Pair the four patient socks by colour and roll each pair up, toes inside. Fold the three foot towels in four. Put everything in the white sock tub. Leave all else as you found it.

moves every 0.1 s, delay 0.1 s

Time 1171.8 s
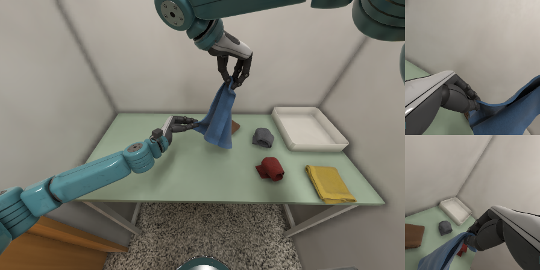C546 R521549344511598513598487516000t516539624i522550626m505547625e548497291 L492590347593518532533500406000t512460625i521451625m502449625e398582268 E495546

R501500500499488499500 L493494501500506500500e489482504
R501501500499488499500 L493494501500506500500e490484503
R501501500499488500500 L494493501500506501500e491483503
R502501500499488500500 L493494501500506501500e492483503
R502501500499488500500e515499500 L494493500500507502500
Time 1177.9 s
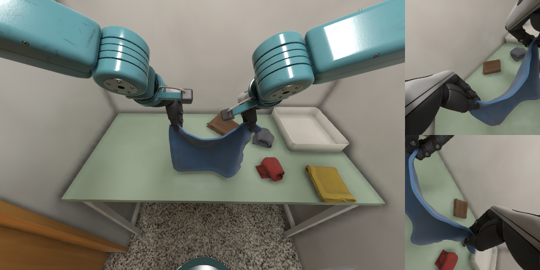C546 R534571321529596498489506599000t515539624i522549625m505547625e591499285 L482571322508599493489494401000t512458625i521451625m502449626e417489271 E495546

R500515487495500493500 L498512487494500501500
R500516492496500495500 L498513492495500500500
R500517498496500497500 L499515498496500500500
R500517503497500498500 L499516503497500500500
R500517510 L500517510e501515513
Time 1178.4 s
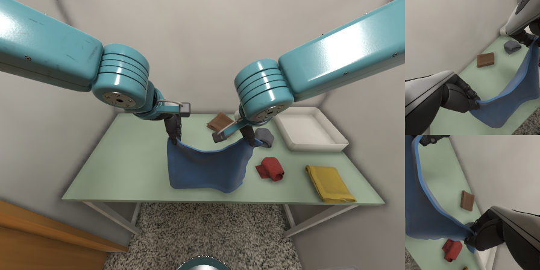C546 R534579316539592490490515598000t515539624i522550625m505547625e584499289 L481577316507598484489485402000t512458625i521451625m502449626e416491273 E495546

R500516516499500500500 L500517516499500501500e498520516
R500514519 L500514519
R501511519 L500510519
R501509518 L500509518
R500508519 L500508519
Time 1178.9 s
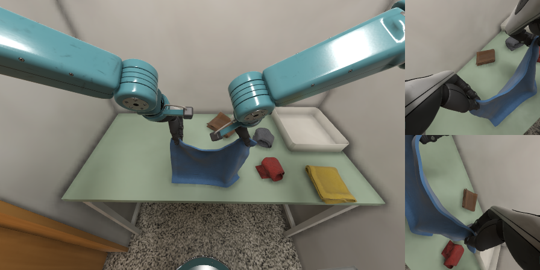C546 R534587323539591488490517598000t515539624i522550625m505547625e582504293 L481585323506598482490482402000t512458625i521451625m502449626e417499279 E495546

R500507521501499500500 L500507521501500499500
R500506522502499500500e496505504 L500505522502500499500
R500504521e495503503 L500504521e500512507
R500502519502500500500 L500503519502500500500e499515508
R500501515 L499502516502499500500e499512506
